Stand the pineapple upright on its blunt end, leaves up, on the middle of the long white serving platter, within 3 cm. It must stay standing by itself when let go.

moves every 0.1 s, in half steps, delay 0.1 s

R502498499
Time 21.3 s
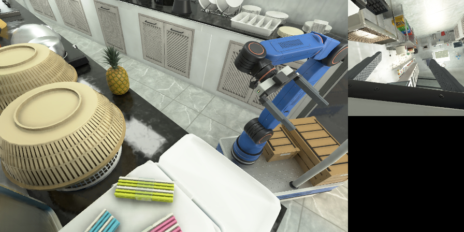C548 R611601341556531423582467547128

R492498506498502505500
R476500514493504514500
R459502526488508524500
R441506535486510534500
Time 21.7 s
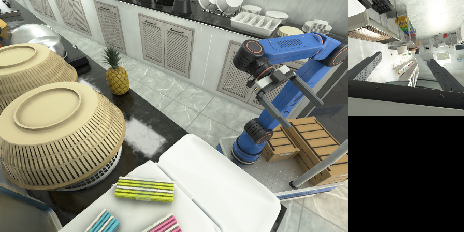C548 R608601343552531421585474546128

R425508544484512544500
R411510552482512551500
R405510557485514556500
R403510558487514557500
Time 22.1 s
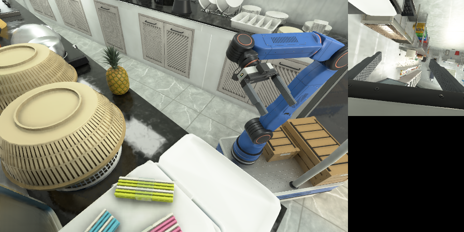C548 R590604354534535413591509539128

R404510560490514558500
R402510561494514559500
R402510561496514558500
R400510561499514559500
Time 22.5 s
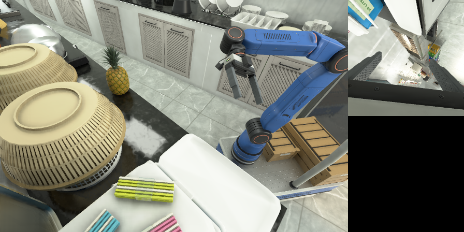C548 R569606367509538408582550529128

R400510561503514559500
R401508563506514560500
R401508563509514559500
R401508565511514558500
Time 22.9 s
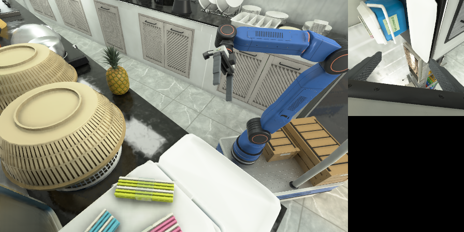C548 R548608381485538409556580523128

R401506565515514557500
R401506565518516558500
R401506565519516557500
R402506567523518555500
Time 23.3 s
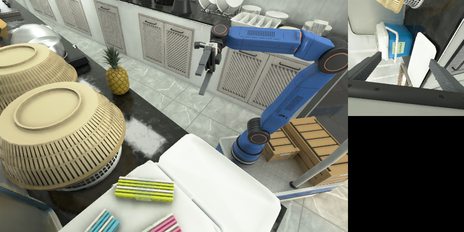C548 R527610395461536415521593529128

R400506568526518552500
R404506566528518551500
R402506567530518550500
R403504569533520549500
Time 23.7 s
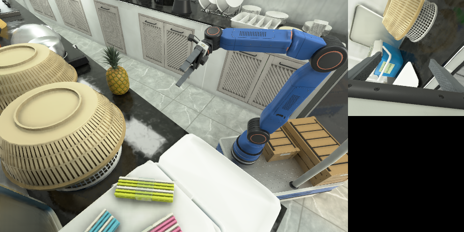C548 R503613411437530429486586549128

R403504569535520548500
R405504568538522545500
R406504570539522542500
R406504570541522541500
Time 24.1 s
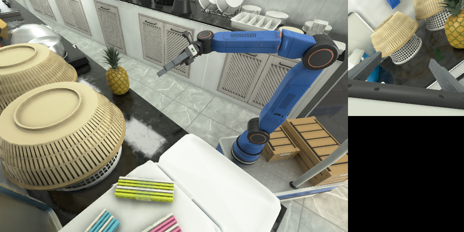C548 R482614426419524446470562572128

R406506570542524539500
R407504569544526533500
R416502563543524530500
R424502558539522525500
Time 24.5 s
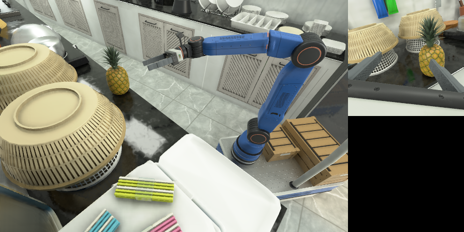C548 R463616441408516466471528592128

R437502550533520521500
R450500541527518517500
R460498530521514513500
R472498520516510508500
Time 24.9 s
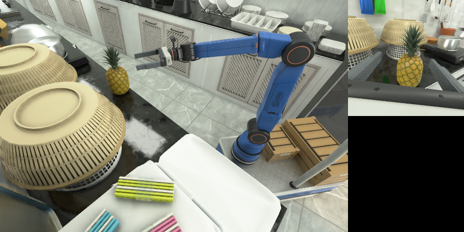C548 R452617450403511478479507598128

R484498513510508504500
R495494504
hold
hold
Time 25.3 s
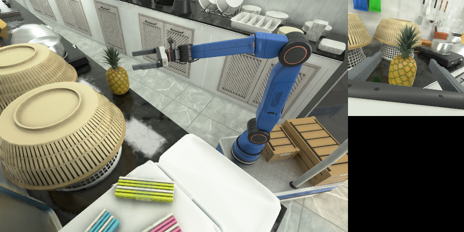C548 R449617452402509483483500599128

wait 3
R503492497
R505492496
hold
hold
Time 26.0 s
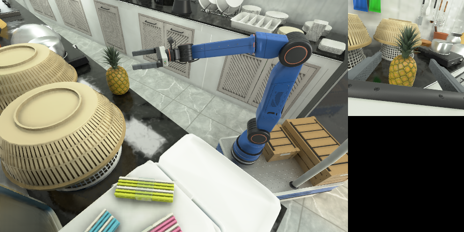C548 R449617452402509483483500599128

R488500496
R473506492
R453514487501500502500
R440516486
